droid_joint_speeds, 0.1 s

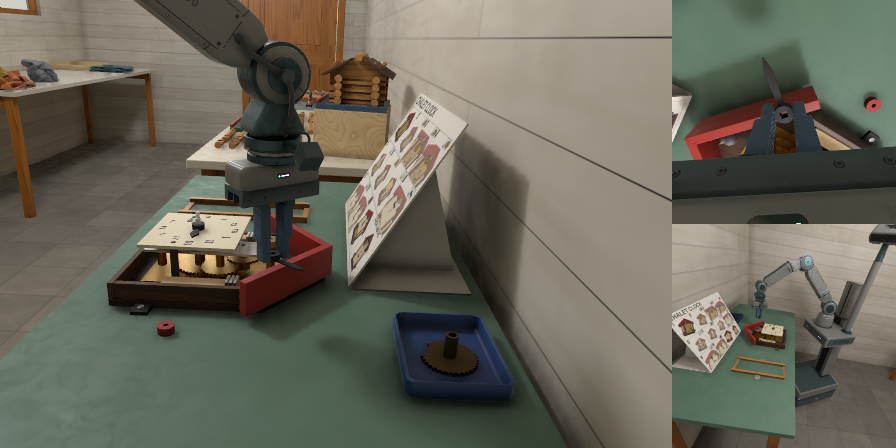R joints 25 38 22 91 -16 53 -101, 608 -99 922, 0 0 -100, -97 -23 0, 17. Torso joints 496. Base. Camera 415 -680 1186, 41 84 -35, 91 -42 5

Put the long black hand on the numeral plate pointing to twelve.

[-0.06, -0.37, 0.36, 0.35, -0.01, 0.08, -0.52, 1.00, 0.000, 0.000, 0.000, 0.00]
